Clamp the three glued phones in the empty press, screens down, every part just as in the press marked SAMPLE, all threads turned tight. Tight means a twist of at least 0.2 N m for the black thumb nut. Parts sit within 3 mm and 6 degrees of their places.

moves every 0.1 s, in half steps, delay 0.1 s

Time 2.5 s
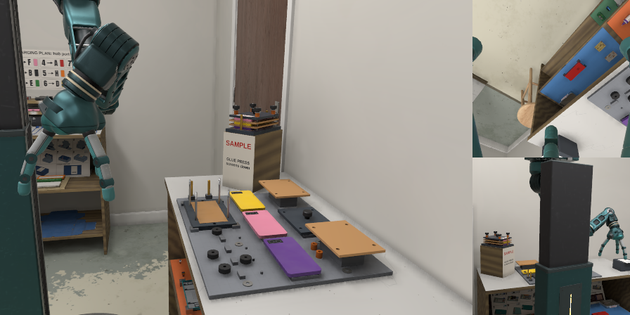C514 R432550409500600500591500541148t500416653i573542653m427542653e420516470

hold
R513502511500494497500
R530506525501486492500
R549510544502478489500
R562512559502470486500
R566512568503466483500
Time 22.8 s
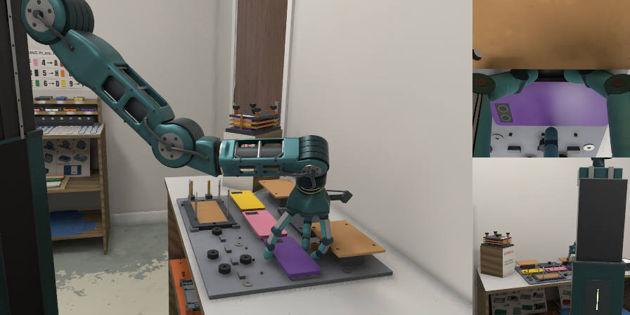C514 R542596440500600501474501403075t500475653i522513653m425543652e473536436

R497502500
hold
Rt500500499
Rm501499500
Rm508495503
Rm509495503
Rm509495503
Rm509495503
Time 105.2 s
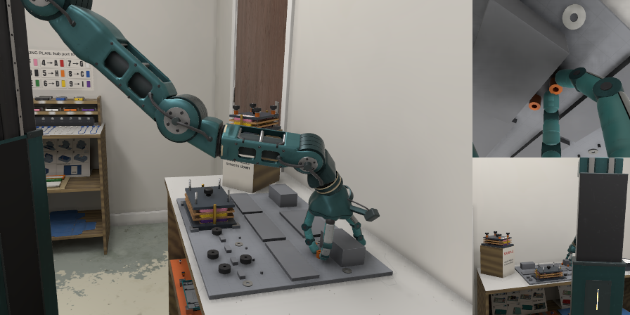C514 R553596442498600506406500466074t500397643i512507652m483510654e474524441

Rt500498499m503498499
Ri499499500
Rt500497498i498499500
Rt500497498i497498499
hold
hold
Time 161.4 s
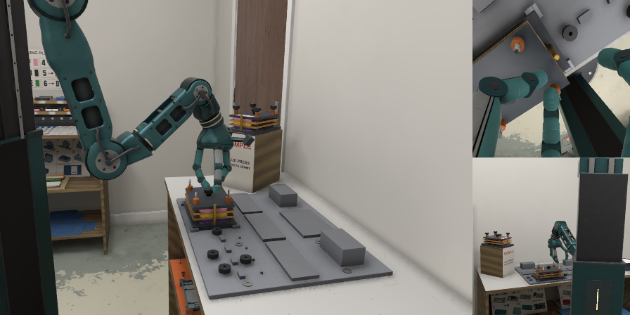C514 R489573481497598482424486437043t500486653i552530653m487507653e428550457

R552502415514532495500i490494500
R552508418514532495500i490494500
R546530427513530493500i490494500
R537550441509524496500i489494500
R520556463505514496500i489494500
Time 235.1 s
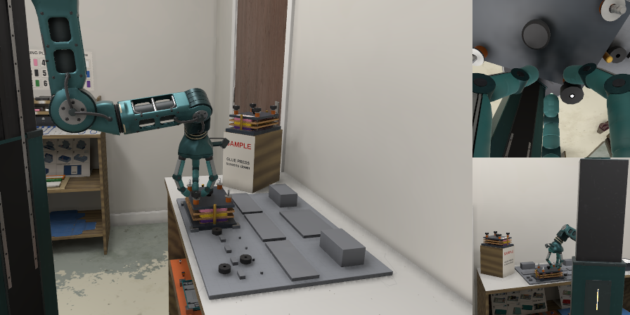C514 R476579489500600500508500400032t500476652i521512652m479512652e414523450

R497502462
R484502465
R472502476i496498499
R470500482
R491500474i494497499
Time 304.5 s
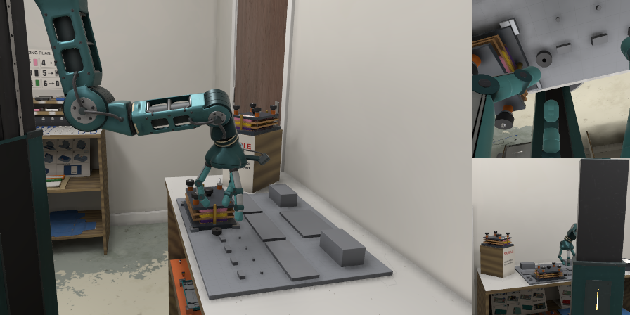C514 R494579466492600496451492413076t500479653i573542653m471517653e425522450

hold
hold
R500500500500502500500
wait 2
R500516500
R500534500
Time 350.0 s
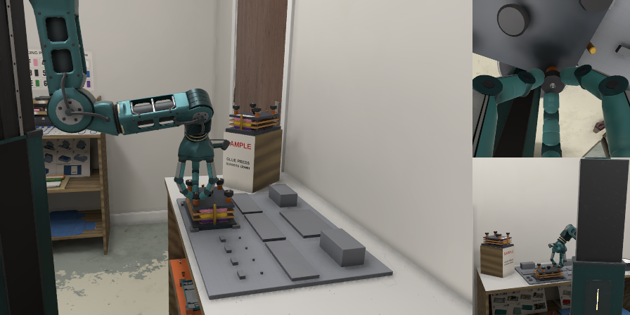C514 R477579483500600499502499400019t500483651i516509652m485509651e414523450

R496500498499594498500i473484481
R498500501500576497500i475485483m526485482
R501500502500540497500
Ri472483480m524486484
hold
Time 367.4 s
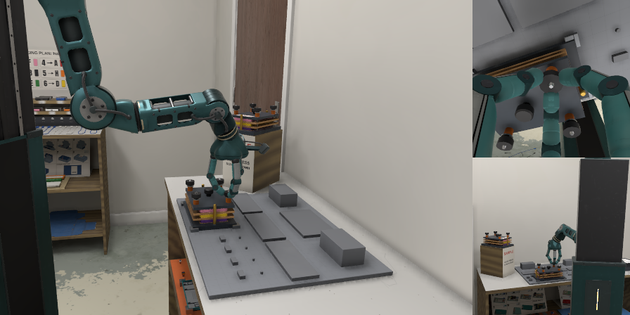C514 R498579488500600501443501418018t500482652i516509651m487508651e425521453

Rt500512495i486491493m513493493
Rt500499500i499500500m501500500
Ri501500500m499500500
Rt500499500i501501500m499501500
Rt500499499i502501499m499500499
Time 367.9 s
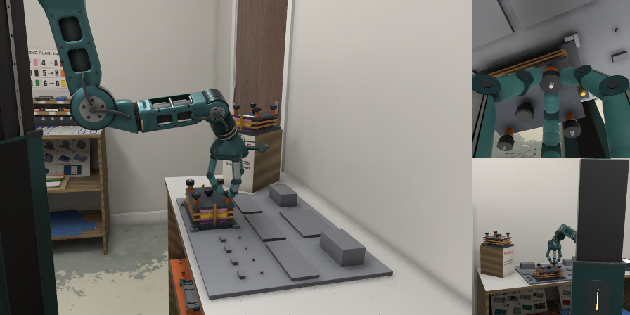C514 R498578488501600500442501418022t500480653i517510652m485509652e425521453

Ri502501500
Rt500499499i501501500
hold
R500500500498478501500
R500500500498438501500
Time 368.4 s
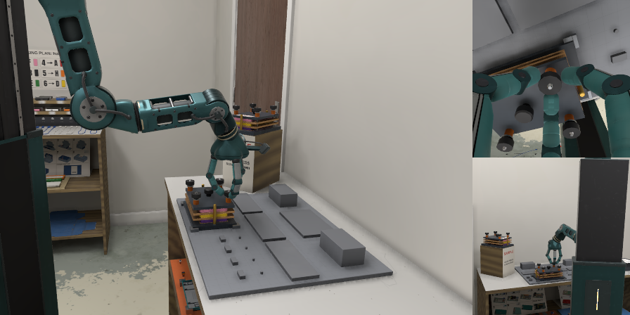C514 R499579488501600500442501419026t500478652i519511652m483510651e425521453

R502500499500410500500
R502500499500400500500
R501500502500398500500t500501500m499501500
R501500502500398500500
R500500500500398503500
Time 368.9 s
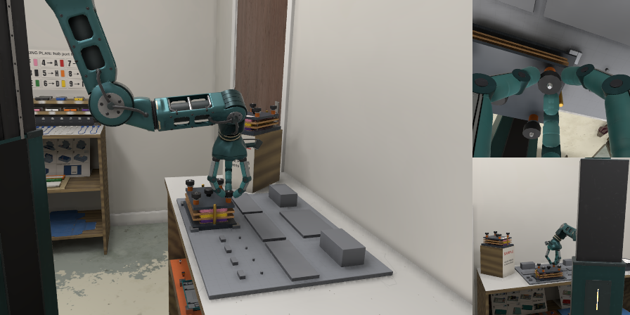C514 R499579488501600500513499401025t500477652i519511652m483510651e436519455

R500498500500398503500
R501498502501420502500t500499501m499501501
R501498502500460500500i501500501
hold
Rm499501500
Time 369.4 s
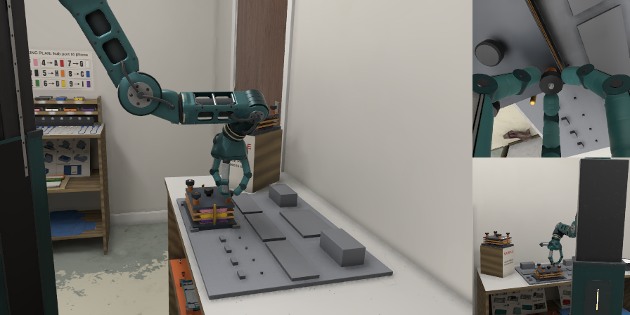C514 R499579488501600501576500435027t500478652i519511652m482511652e448514459

hold
Rt500505500i495497500m504498500
Rm503498501
Rt500505500i495497500
Rt500500499i500500499m504498500
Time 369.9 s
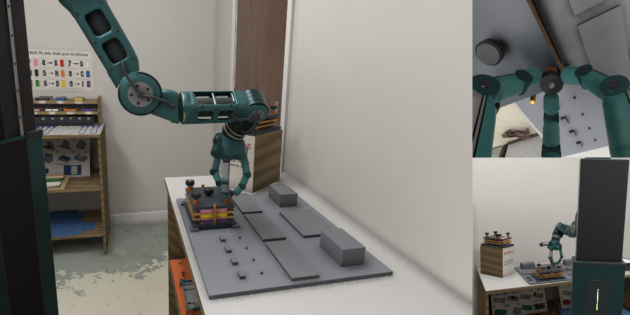C514 R499578488501600500576500435023t500480653i517510653m483510652e448514459

Rt500500499m505497499
Rt500506497i492496496m506497497
Rt500515494i481489491m515492492
Rt500520491i476486486m520489487
R500500500500522500500
R499500498498562501500i478487487
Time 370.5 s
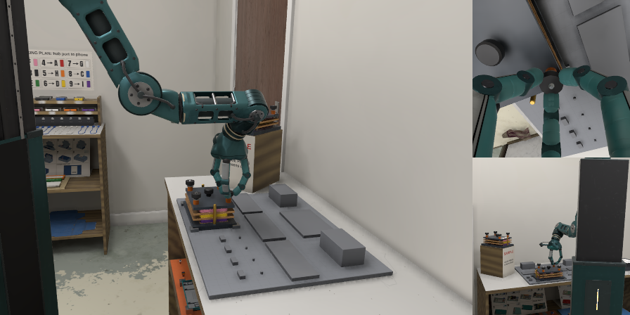C514 R499579488501600500575499434019t500482652i516509652m485508652e448514459

R499500498500590503500m520488487
R499500498501600502500t500520490i476486485m523487485
R498500501502602499500t500523488i475485483m525486483
R498500501500604497500t500525486i473484481m527484481
R502500499499606498500i471482479m526485481
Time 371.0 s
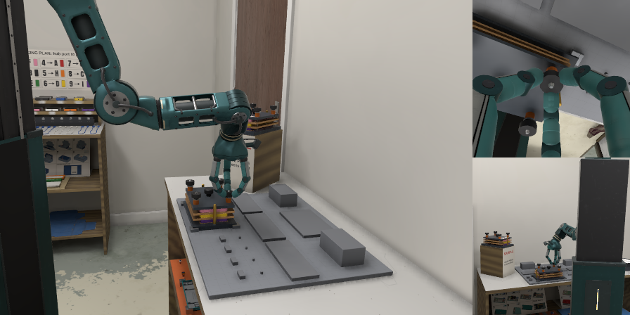C514 R498579488499600500504500400019t500482652i516509653m486508652e437518455

R498500497500606500500t500523487i471482479m528484480
R497500500502582499500i472483480
R501500502500542497500i474484481
R503500500499514498500i472483480m526485481
hold
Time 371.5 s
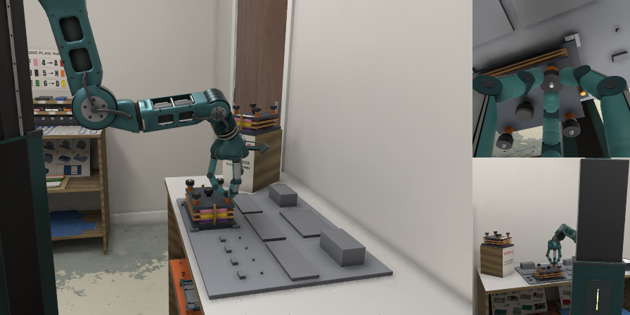C514 R498578488500600500443500418018t500482652i516509653m487508651e426521454

Ri470482479
R502500496499522498500
R502500496497554500500
R502500496500560500500i470481479
R499500496500536500500i471481479
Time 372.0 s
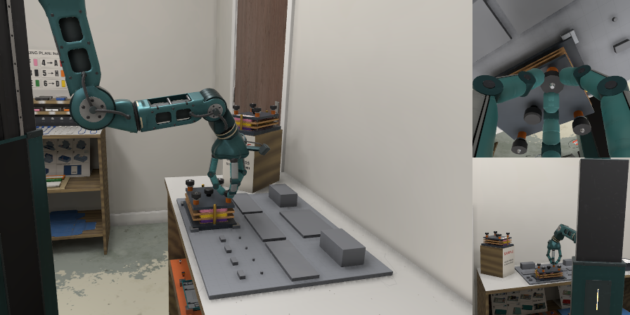C514 R499578488500600499426500433018t500483652i515509652m485509652e424522454

Ri472483480m529483480
R496500501500504500500i473483480
hold
hold
Rt500511495i485491492m516491492
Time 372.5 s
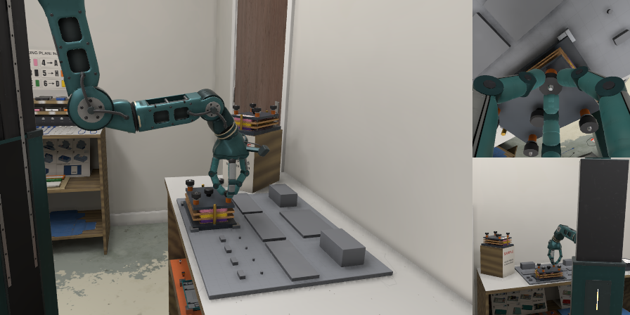C514 R499578488500600500420501440018t500483652i514508652m483510652e423522454

Rt500499500i499500500m501500500
Ri501500500m499500500
R496502501t500499500i501501500m499501500
Rt500499499i501501499m499501499
Rt500498499i501501499m498501500
Rt500495500i504503499m497502500
Rt500495500i505503499
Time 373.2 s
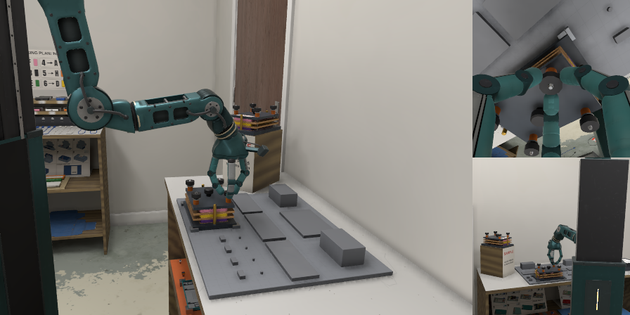C514 R499578488500600500420500440025t500480652i517510653m481511652e423522454

Rt500497501i503502500
hold
R498490501500496500500
R494472505500492500500
R484466512498484501500
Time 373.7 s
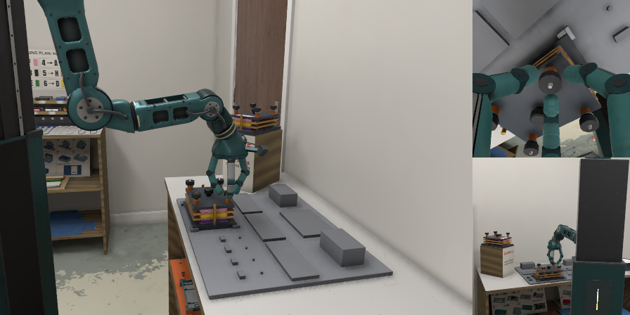C514 R498578488500600500420500440033t500475653i521512652m479512653e423522454

R474476519500472500500
R468488523500464500500
R466496525500464500500
R469498525501464502500
R469500525501462502500
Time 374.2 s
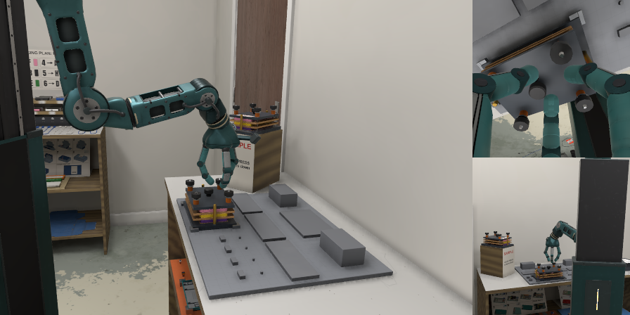C514 R492573493501600500437500422032t500475653i521512652m479512653e420522453

R468500523501462502500
R466500525500464500500
R466500525500464500500
R466500525501464502500
R468500523501462502500
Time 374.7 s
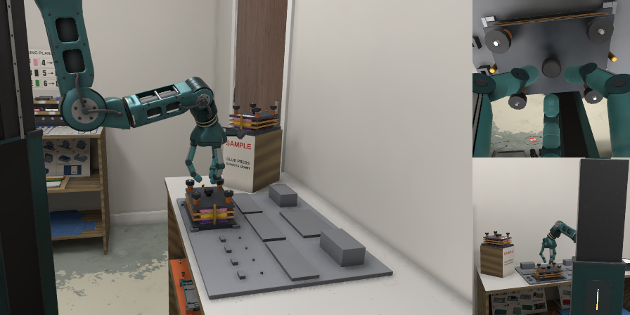C514 R483573500500600500467500406032t500475653i521512652m479512653e419522453

R468500523500462500500
R468500523500464500500
R466500525501464502500
R469502522500466503500
R472506520498470501500
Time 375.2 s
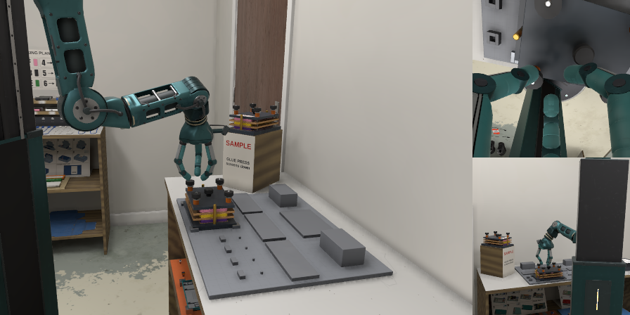C514 R474573506500600500501500400032t500475653i521512652m479512653e419522454

R482506516500478500500
R492504506
R498500501501498502500
hold
hold
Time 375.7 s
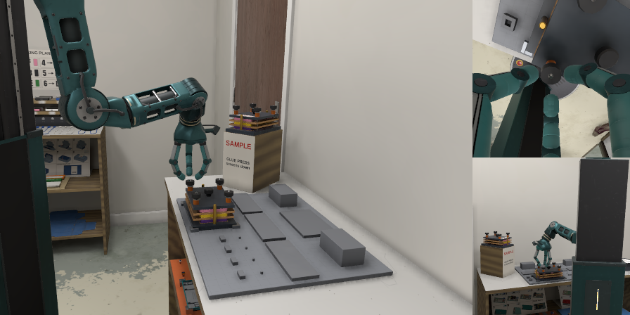C514 R470574509500600500517500401032t500475653i521512652m479512653e419522454

R500502500500486500500t500502499i498499499m503499499
R500506500500472500500t500506498i494497498m507496497
R501508502500464500500t500502500i499499500m502499500
R500506500500464500500t500503499i496498499m504498499
R500506500500464500500t500497501i502501501m497502501
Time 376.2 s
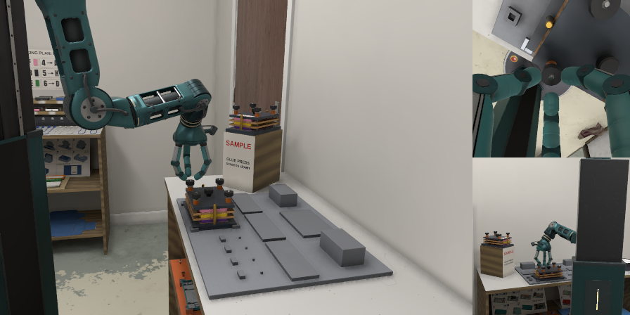C514 R470574509500600500533500406024t500479651i518510651m483510651e422522456

R500506500500462500500i502501501
R500508500500462500500m497502501
R500508500500462500500
R500506500500464500500
R500506500500464500500
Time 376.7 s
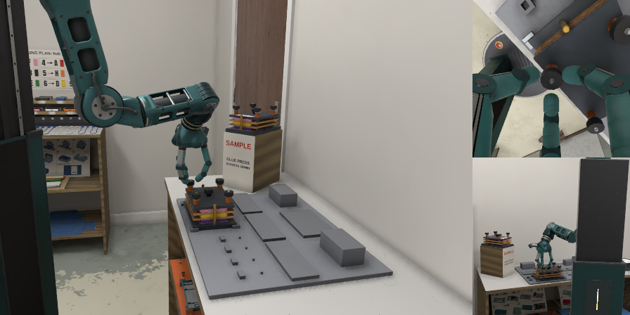C514 R470576509500600500563500422029t500477652i520511652m480511652e426521459

R500506500500462500500
R500508500501462502500
R501506502500466500500
R500506500498470501500
R500502500498482501500
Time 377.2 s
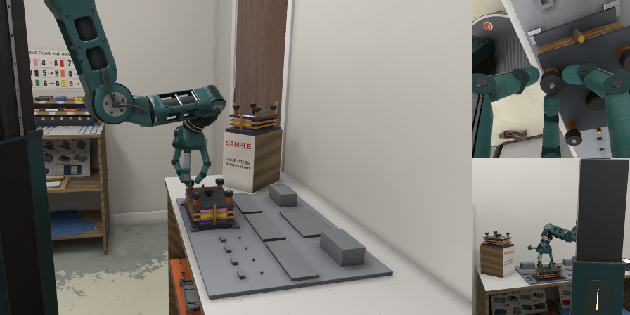C514 R470578509500600501585500447030t500477652i520511652m480511652e431519462

R500500500500494500500
R500500500
hold
Rt500503500i498499500m502499500
Rt500505500i496498500m504498500
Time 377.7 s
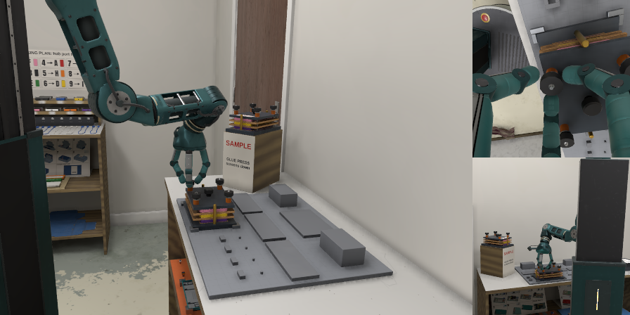C514 R470579509500600501589500454030t500477652i520511652m480511652e432519463

hold
Rt500505500i496498500m504498500
Rt500501500i499500500m501500500
Rt500508496i489494494m511493494
Rt500517491i479488487m522487487
Rt500519490i475486484m525486484
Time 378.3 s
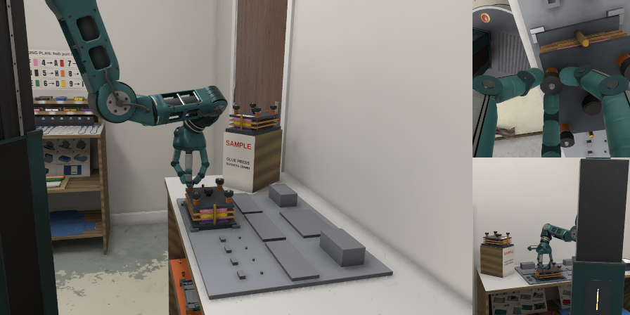C514 R470579509500600500589500454020t500482652i516509652m484509652e432519463

R500498500500506500500t500515492i480489488m520489488
R500498500500538500500
R499500498500572500500
R500498497500592500500t500516492i479488487m520488487
R500498497500596500500t500518491i476486485m522487486
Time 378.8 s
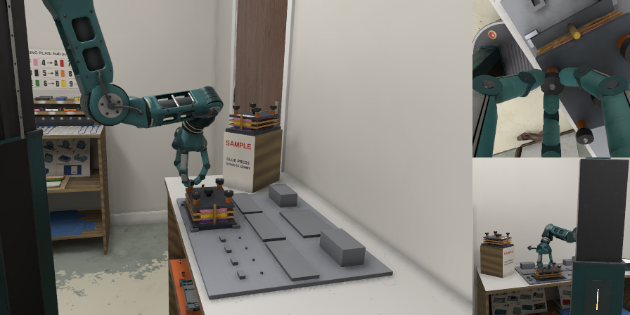C514 R470579509500600500568500427019t500483651i516509652m485509651e428520461

R500500497500596500500t500520489i473485482m524486483
R502500496500596500500t500521488i472484480m525486482
R502498496500598500500i472484481
R496500495500598500500m527485482
R495500496499598498500
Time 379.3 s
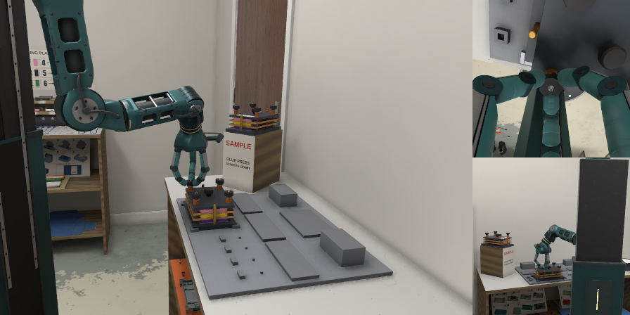C514 R471579509499600500489500401018t500483651i514508651m484509652e417522453

R497498500499592498500i476486483
R501498502500560497500m524486483
R503500500
Ri473484481m523487484
hold
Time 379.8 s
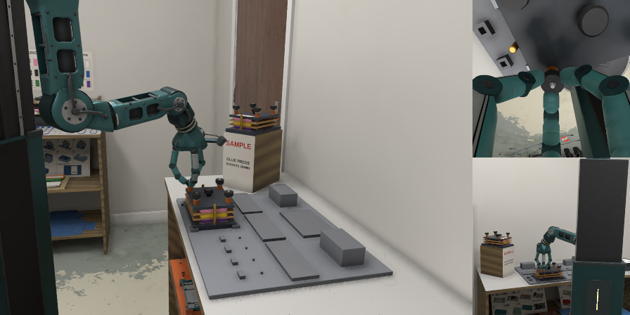C514 R470579510500600500442500419018t500483651i517510652m487508651e412523450

Rt500516492i478487487m518490489
Rt500506498i492495497m506496497
Rt500499500i501500500m499500500
hold
Rt500499499i501501499m499501499
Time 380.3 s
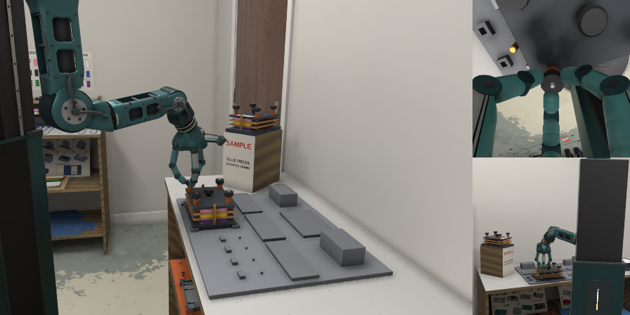C514 R470578510500600500442501419022t500481652i518510652m485509651e412523450

Rt500499499i502501500m499500499
hold
Ri501500500
R500500500500494500500
R499500498498462501500
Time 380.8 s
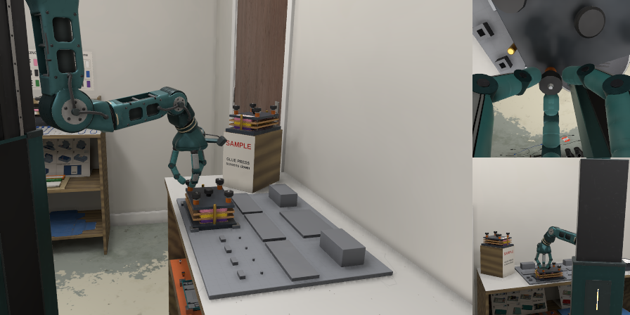C514 R470579509500600500441500419025t500479652i519511652m483510651e412523449

R499500498498428501500
R502500499501410502500
R503500500501406502500
R501500502500404500500t500502499
R500500500500404500500
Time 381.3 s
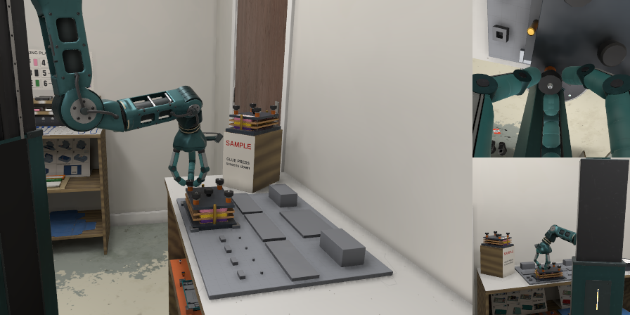C514 R470579509500600500506500400025t500478652i519511652m483510651e416522453

R500500500501406502500
R503498500501406502500t500501500
R503498500500406500500
R500500500500412500500t500500501
R500500500498444501500
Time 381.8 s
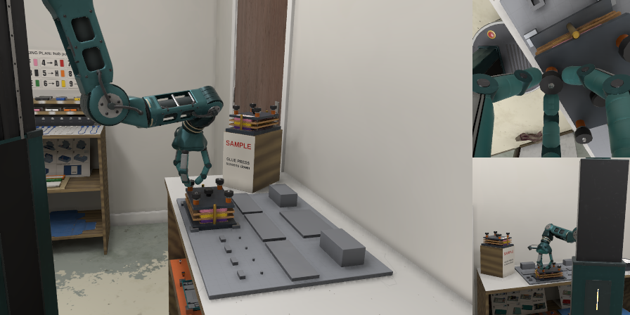C514 R470579509501600500580500440025t500479651i519511652m483510651e428520460

R500500500498478501500
hold
hold
Rt500502501i499499501m499501502
Rt500504501i497498501m501500502
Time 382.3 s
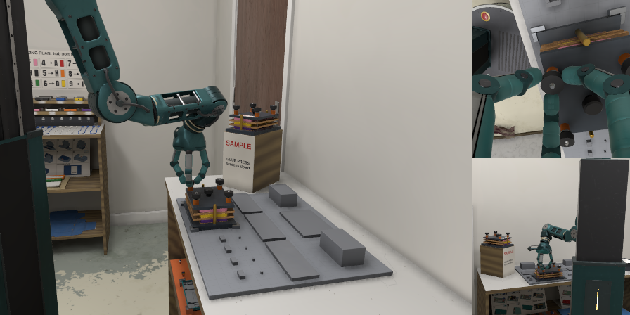C514 R470579509500600500589500454024t500480652i519511652m483510651e432519463

Rt500504500
Rt500500499i495497500m504498501
Rt500499499i500500499m505497500
Rt500506498i494496497m505497497
R500500500t500516493i483490490m515491490
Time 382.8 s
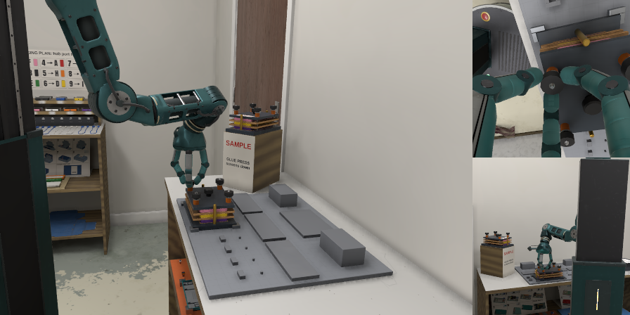C514 R470579509500600500589500454022t500480653i518510653m484509654e432519463

Rt500520491i478487487m520488487
R500498500500506500500t500518491i478487487m519489488
R503498500500540500500
R503498500500576500500
R503496500502594499500t500519490i476485485m521488486
R503498498502598499500t500521488i473484482m524486483
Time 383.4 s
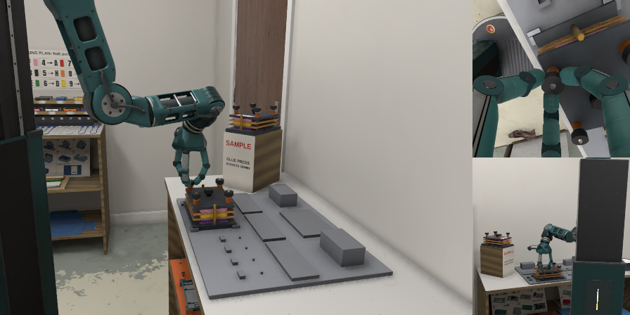C514 R470579509499600500574500432019t500483652i517510652m485508652e429520461

R499498496500600500500t500523488i473484481m530483479
R499498498500602500500t500524487
R502498499499600498500i473484481m527484481
R503500498500594497500i471482480m524486483
R505500496502562499500
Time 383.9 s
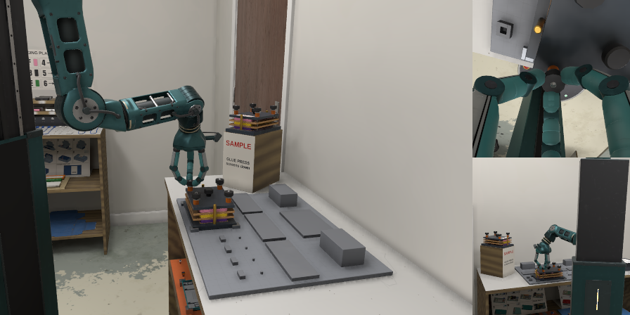C514 R470578510499600500496500400018t500484652i518510653m487507651e417522453

hold
R501500494500508500500i471482480m527484481
hold
hold
R496500495497538500500
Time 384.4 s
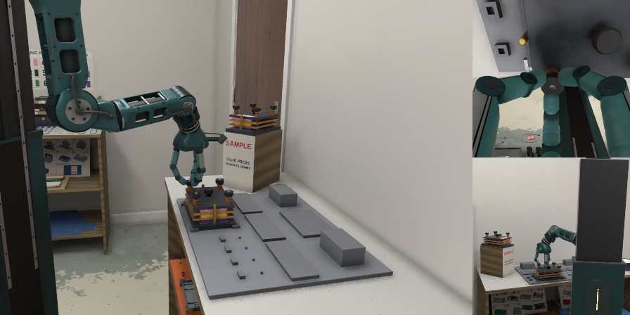C514 R471578510500600501469501405018t500485652i515509652m484509652e414523451

R496500495498566501500
R498500497500552500500
hold
R502500499499506498500
hold
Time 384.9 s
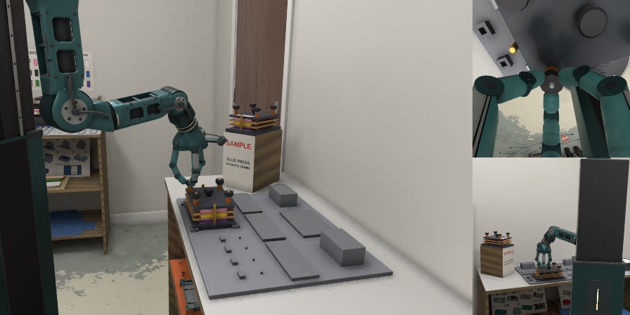C514 R470578509500600501442501419018t500483652i516509652m485509652e412523450

hold
Rt500518491i478487487m521488487
R500498497t500506497i492495496m508496496
R500496497t500499500i501500500m499500500
R502492496t500499500
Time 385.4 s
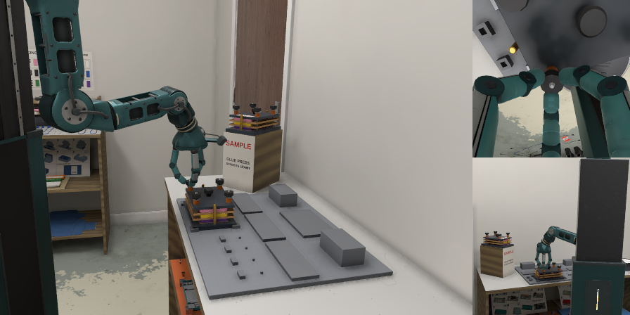C514 R470578510500600501442501419019t500483653i516509653m485509652e412523450

R509476496498500501500t500499500i501501500m499501500
R518460494498498501500t500499499i501501499m499501499
R543448491500490500500t500495500i505503500m496502500
R565444487500484500500t500489500i509505500m491505500
R584440486500480500500
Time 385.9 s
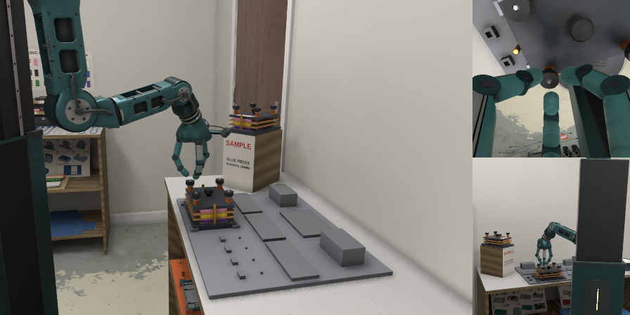C514 R475571508500600500444500417025t500479652i519511652m482510652e415523452

R591438483500478500500
R593438482500476500500
R592438480500476500500
R590438482498478501500
R584444483498480501500
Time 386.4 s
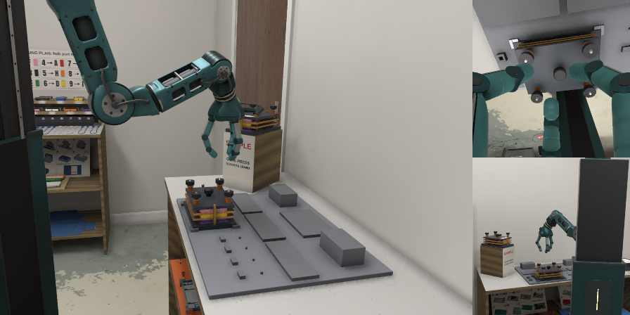C514 R498555504500600501461501408044t500470653i526515653m474515652e435519460

R563468489500484500500
R541492492500490500500
R519502496500494500500
hold
hold
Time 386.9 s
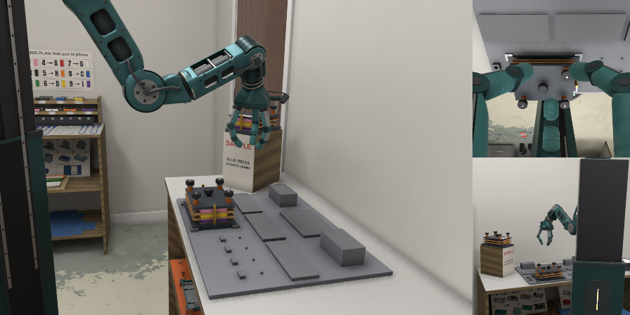C514 R513548501499600500474500404044t500470653i526515653m474515652e450512463

hold
hold
hold
hold
hold
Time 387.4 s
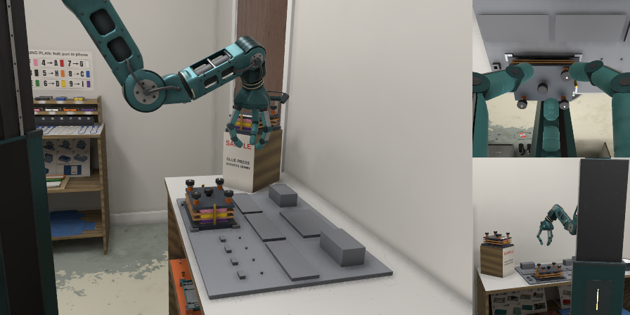C514 R513547501499600500474500403044t500470653i526515653m474515652e450512463

hold
hold
hold
hold
hold
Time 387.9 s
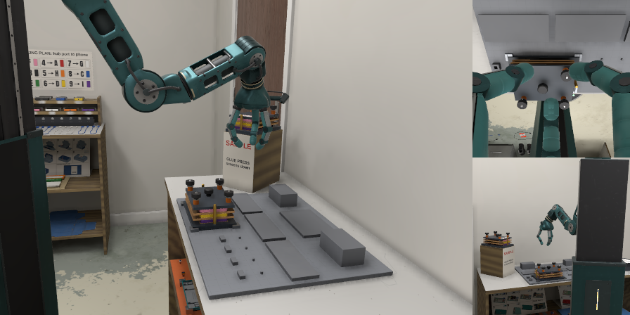C514 R513547501499600500474500404044t500470653i526515653m474515652e450512463

hold
hold
hold
hold
hold
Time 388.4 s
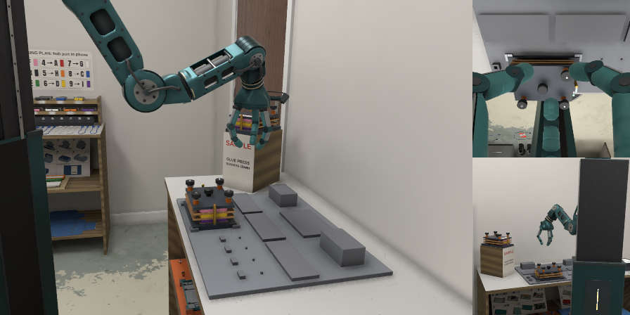C514 R513547501499600500474500404044t500470653i526515653m474515652e450512463

done
